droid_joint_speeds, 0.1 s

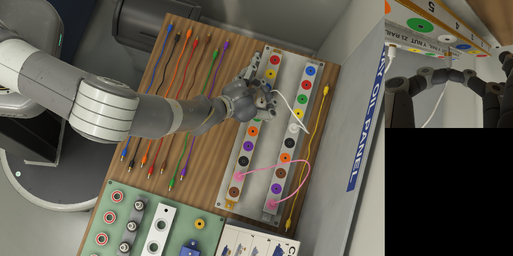R joints 30 58 25 112 124 36 74, 720 68 81, 69 46 -56, -55 83 0, 0, tips 0 -12 157, 30 94 176, 0 7 161, -30 108 171. Torso joints 871. Base. Camera 543 -364 1408, -2 23 -97, 99 10 0

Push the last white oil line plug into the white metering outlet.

[0.00, 0.00, 0.00, 0.00, 0.00, 0.00, 0.00, 1.00, 0.000, 0.000, 0.000, 0.000, 0.000, 0.000, 0.000, 0.000, 0.000, 0.000, 0.000, 0.000, 0.000, 0.000, 0.000, 0.00]
